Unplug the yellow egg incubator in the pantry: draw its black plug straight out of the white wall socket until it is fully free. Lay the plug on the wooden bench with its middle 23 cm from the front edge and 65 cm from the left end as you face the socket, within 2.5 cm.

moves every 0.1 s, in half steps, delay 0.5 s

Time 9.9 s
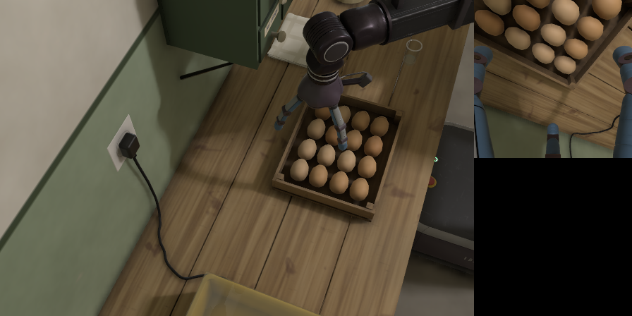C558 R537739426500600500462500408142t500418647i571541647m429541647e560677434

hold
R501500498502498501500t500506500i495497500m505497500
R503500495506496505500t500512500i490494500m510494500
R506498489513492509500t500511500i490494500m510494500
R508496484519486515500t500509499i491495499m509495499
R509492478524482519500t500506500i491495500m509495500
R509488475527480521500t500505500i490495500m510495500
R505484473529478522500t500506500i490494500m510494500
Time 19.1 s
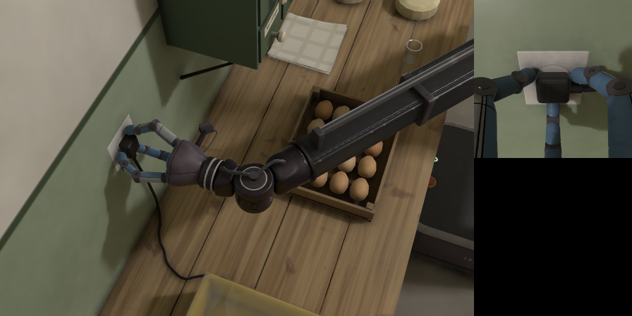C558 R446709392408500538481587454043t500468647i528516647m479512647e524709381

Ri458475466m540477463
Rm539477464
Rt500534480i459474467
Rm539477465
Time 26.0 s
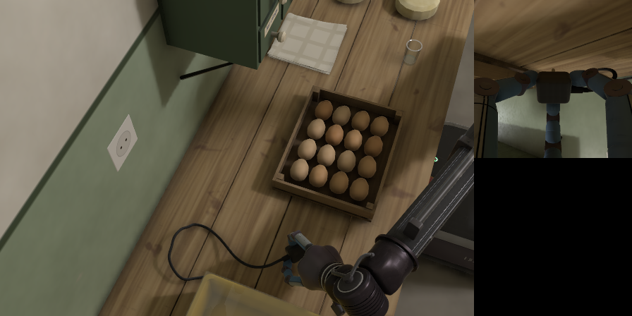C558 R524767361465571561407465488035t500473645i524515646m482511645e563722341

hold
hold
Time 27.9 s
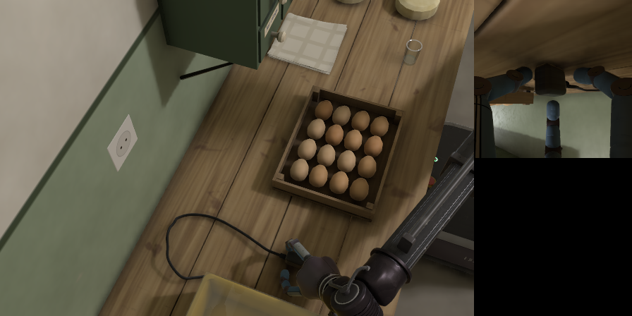C558 R524777361465570562407464488058t500461646i532519646m470518646e563734341

R511468497516482513500
R518458496520478517500
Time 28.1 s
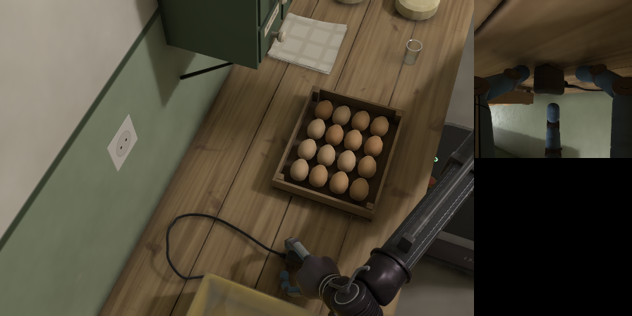C558 R524777361465570562407464488061t500460646i534519647m467519647e563734341

R525452495522474518500
R537450494523472521500
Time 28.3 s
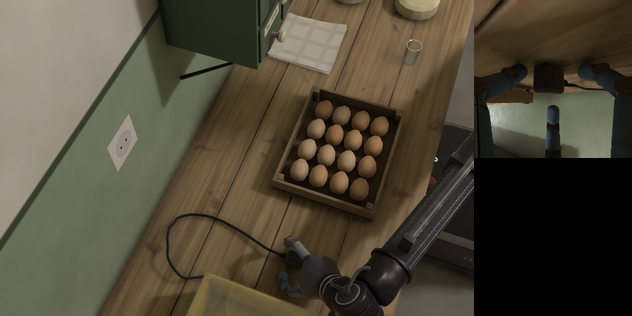C558 R524776361463568563408463486072t500456646i538522646m463522646e564734341

R552448491523472521500
R566446487522474518500
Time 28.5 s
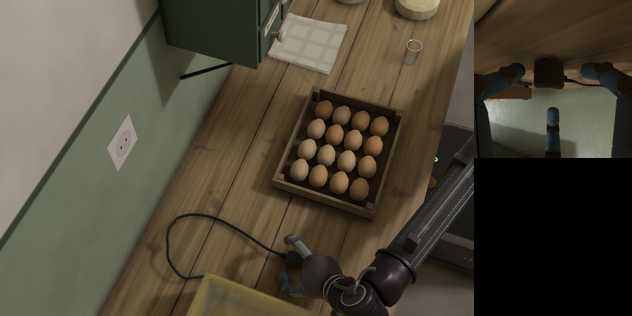C558 R525773361456563564411460478074t500455646i539523647m461523647e568734340

R582450482520478517500
R589456481517480516500
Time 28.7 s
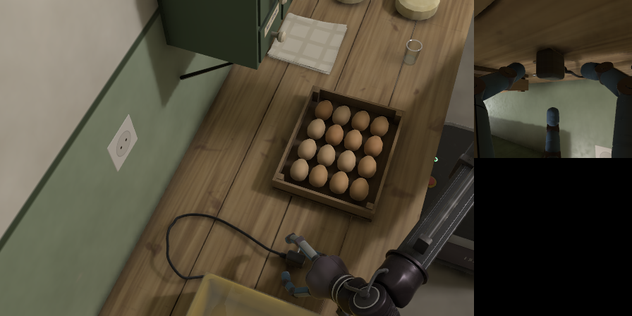C558 R526770360450558564414458471074t500455646i539523647m461523647e575734340

R586470482512486511500
R574480484508490506500
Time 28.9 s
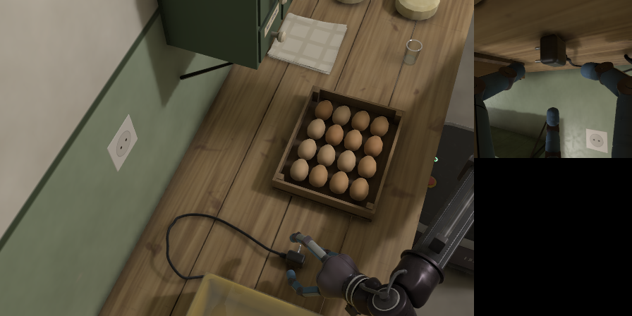C558 R529765360441550563420455461075t500455646i539523647m461523647e583734341

R557488487
R539494491502498501500
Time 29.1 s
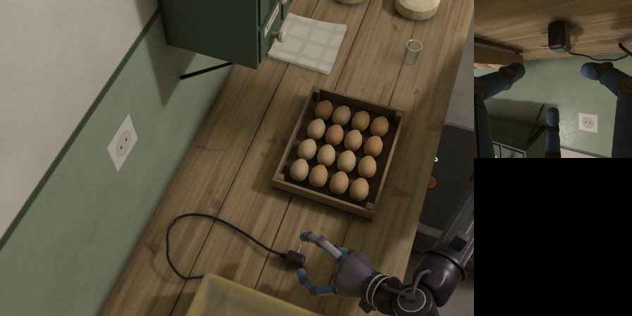C558 R535760358433542561426454451075t500455646i539523647m461523647e594734341

R521496495
hold
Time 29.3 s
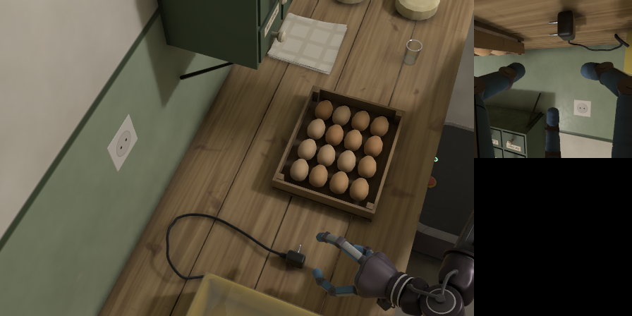C558 R543756356428536559432453445075t500455646i539523647m461523647e604734341

R503500499
hold
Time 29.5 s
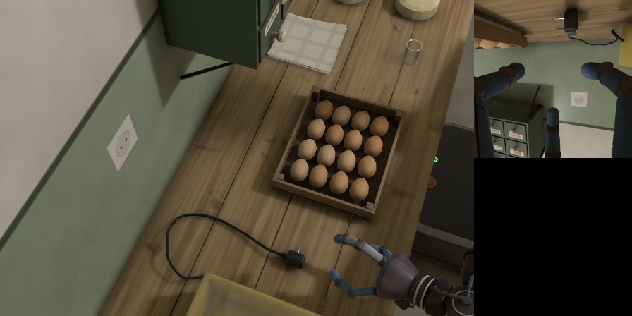C558 R551754355425533557434453441075t500455646i539523647m461523647e610734341

hold
hold
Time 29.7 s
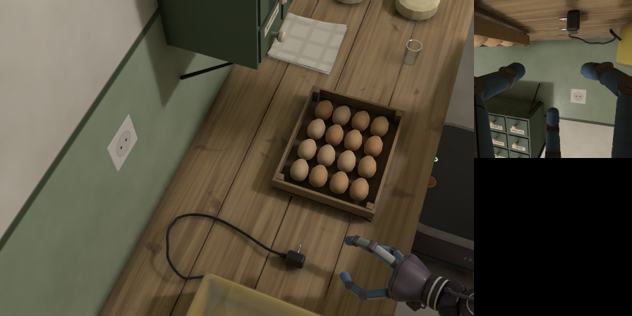C558 R553754354425533557434453441075t500455646i539523647m461523647e612734341

hold
hold
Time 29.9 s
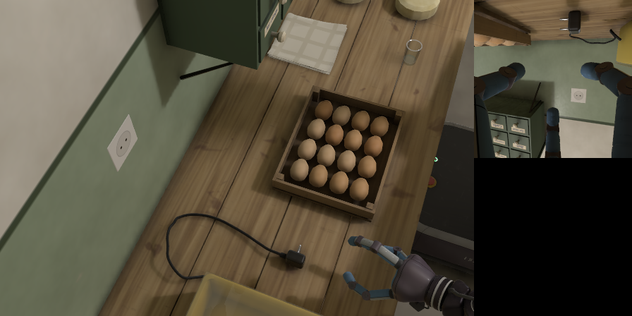C558 R553754354425533557434453441075t500455646i539523647m461523647e612734340

hold
hold
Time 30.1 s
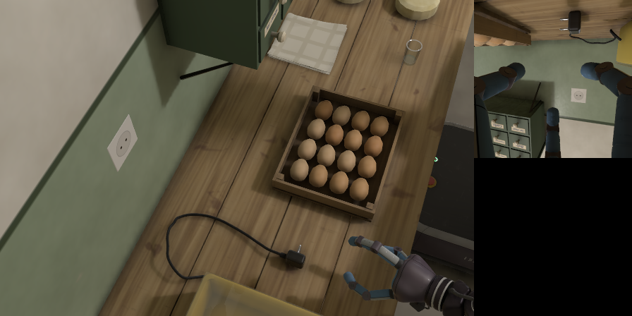C558 R554754354425533558434453441075t500455646i539523647m461523647e612734340

hold
hold
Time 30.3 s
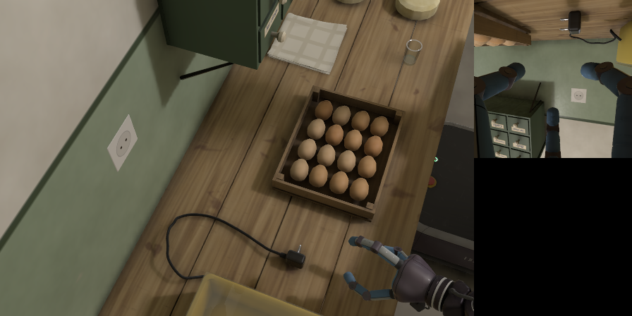C558 R554754354425533558434453441075t500455646i539523647m461523647e612734340

hold
hold
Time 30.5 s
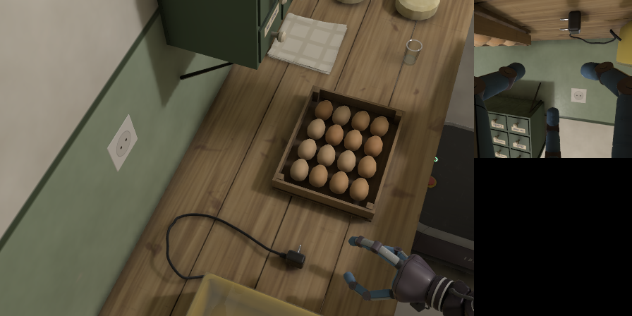C558 R554754354425533558434453441075t500455646i539523647m461523647e612734340

hold
hold
